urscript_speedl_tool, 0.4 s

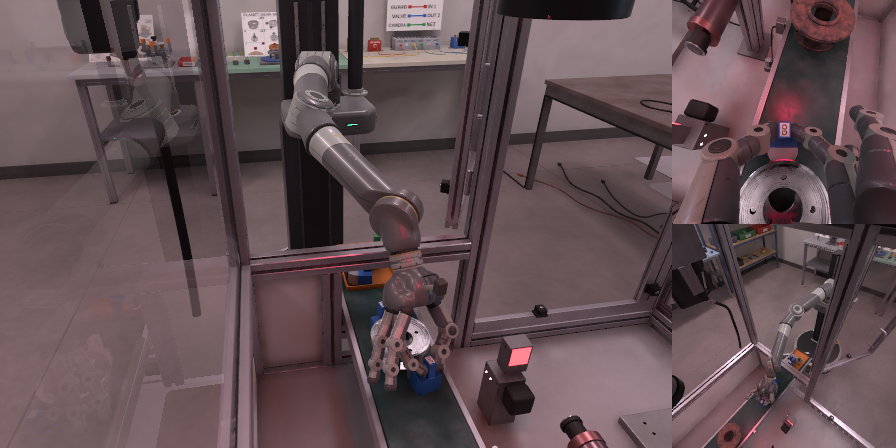R 164 630 591, 19 81 -56, -93 -4 -37, 9, tips 0 -17 174, 30 94 176, 0 15 177, -30 99 175. Base. Camera 695, 0 50 87, 100 1 0

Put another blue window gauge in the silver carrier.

speedl(in_tool([-0.040, 0.003, -0.029, 0.00, -0.01, 0.01]), a=5)
rq_move(255)
set_thumb([0.000, 0.000, 0.000])
set_index([0.000, 0.000, 0.000])
set_middle([0.000, 0.000, 0.000])
set_ring([0.000, 0.000, 0.000])
set_base([0.000, 0.000, 0.000])
